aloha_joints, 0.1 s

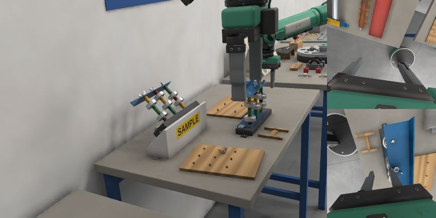R joints 95 64 -103 111 -91 81 -36, 530 -345 182, 0 0 -100, 99 -12 0, 44. L joints 24 110 -6 103 113 -103 10, 391 578 454, 0 0 -100, 0 -100 0, 110. Torso joints 725. Base. Camera 263 1134 611, 43 -84 -32, -90 -43 -10
[0.413, 1.926, -0.099, 1.797, 1.974, -1.806, 0.183, 1.00, 1.664, 1.111, -1.802, 1.940, -1.588, 1.417, -0.621, 0.40, 0.725, 0.000, 0.000, 0.000]

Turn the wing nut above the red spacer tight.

[0.403, 1.930, -0.087, 1.792, 1.978, -1.809, 0.181, 1.00, 1.693, 1.052, -1.832, 1.918, -1.566, 1.402, -0.593, 0.40, 0.721, 0.000, 0.000, 0.000]
